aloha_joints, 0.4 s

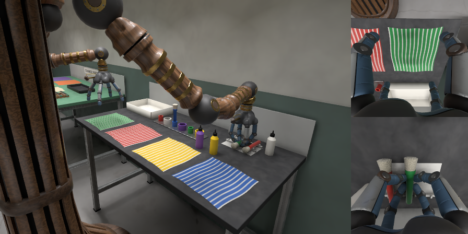R joints 35 42 -49 67 31 -96 -34, 778 -349 34, 0 0 -100, 73 69 0, 25, tips 0 -23 178, 24 3 177, 3 22 178, -21 -3 178. L joints 101 63 -103 132 61 -99 -13, 420 451 169, 0 0 -100, -71 71 0, 195, tips 0 110 179, 110 0 179, 0 -110 179, -110 0 179. Torso joints 463. Base. Camera -211 -835 529, 67 67 -33, 71 -70 2
[1.755, 1.096, -1.792, 2.296, 1.071, -1.727, -0.234, 1.00, 0.000, 0.110, 0.179, 0.110, 0.000, 0.179, 0.000, -0.110, 0.179, -0.110, 0.000, 0.179, 0.604, 0.738, -0.853, 1.163, 0.537, -1.681, -0.592, 0.13, 0.000, -0.023, 0.178, 0.024, 0.003, 0.177, 0.003, 0.022, 0.178, -0.021, -0.003, 0.178, 0.463, 0.000, 0.000, 0.000]

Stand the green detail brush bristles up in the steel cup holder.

[1.755, 1.096, -1.792, 2.296, 1.071, -1.727, -0.234, 1.00, 0.000, 0.110, 0.179, 0.110, 0.000, 0.179, 0.000, -0.110, 0.179, -0.110, 0.000, 0.179, 0.606, 0.743, -0.850, 1.180, 0.539, -1.701, -0.588, 0.05, 0.000, -0.013, 0.172, 0.010, -0.004, 0.171, -0.003, 0.006, 0.170, -0.006, 0.003, 0.170, 0.463, 0.000, 0.000, 0.000]
